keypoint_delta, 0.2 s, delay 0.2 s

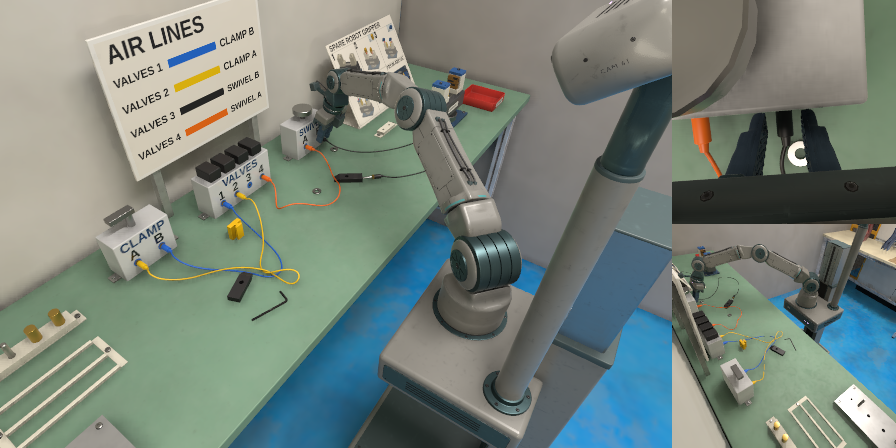R -43 764 1304, -26 94 20, 59 -1 81, 28. Base. Camera 810, 0 66 75, 100 0 0

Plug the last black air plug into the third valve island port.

R523469484497499496494499499 B500500500
